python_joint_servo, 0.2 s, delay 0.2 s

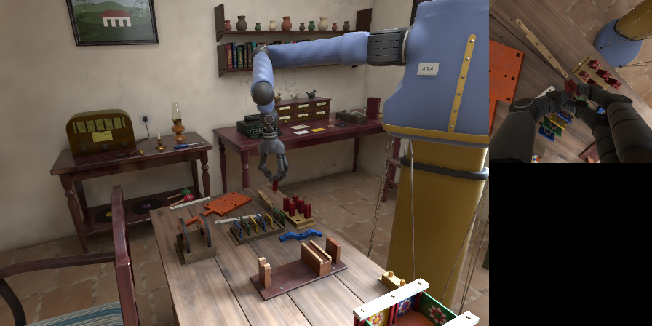R joints 88 82 -109 127 -73 -9 25, 460 -500 184, -6 5 -100, -30 95 6, 0, tips 0 -13 174, 15 19 178, -15 -5 171. Torso joints 919. Base. Camera 1353 223 676, -66 -67 -34, -70 71 -4
arm.servo_j([1.541, 1.438, -1.910, 2.208, -1.281, -0.152, 0.437])
arm.gripper.move(0.000)
arm.move_thumb(0.000, -0.013, 0.174)
arm.move_index(0.015, 0.019, 0.178)
arm.move_middle(-0.015, -0.005, 0.171)
torso.move(0.919)
base.move(0.000, 0.000, 0.000)

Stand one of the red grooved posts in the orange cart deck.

arm.servo_j([1.520, 1.553, -1.869, 2.101, -1.274, -0.095, 0.515])
arm.move_thumb(0.000, 0.009, 0.163)
arm.move_index(0.015, -0.008, 0.167)
arm.move_middle(-0.015, -0.011, 0.168)
